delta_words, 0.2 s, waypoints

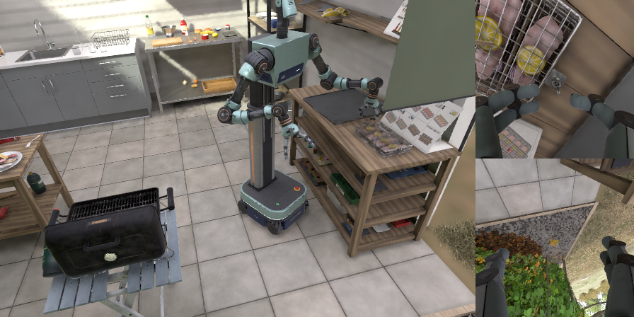R 268 909 1313, 40 82 -41, 92 -32 24, 126, tips 0 -75 146, 12 74 147, -12 74 147. L 796 992 1762, 0 100 0, -70 0 71, 37, tips 0 27 130, 12 -27 130, -12 -27 131. Base. Camera 1870, -3 58 81, 100 6 0

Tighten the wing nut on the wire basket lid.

R near 1 tipaway 0t500500500i500500500m500500500 L left 7 near 3 ccw 18 open 1t500501500i500500500m500500500 B499501500
